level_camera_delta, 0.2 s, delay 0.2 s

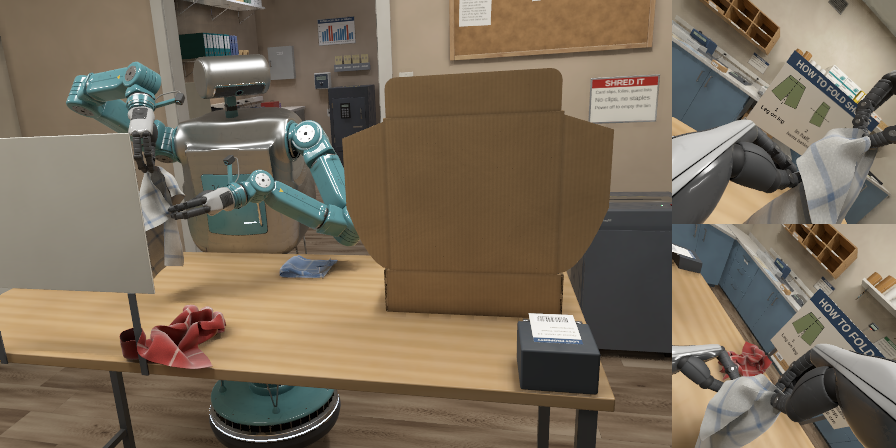R -447 194 1304, 0 100 0, 6 0 -100, 0, tips 17 42 123, 21 57 125, 4 56 124. L -398 299 1286, -98 17 -11, -12 0 99, 0, tips 14 -39 126, 20 -51 126, 5 -49 125. Base. Camera 536, -2 27 96, 100 7 0

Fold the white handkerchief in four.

R500500500t500505498i500494498m500498499 L510492499501503491500t502485495i499509497m500503498
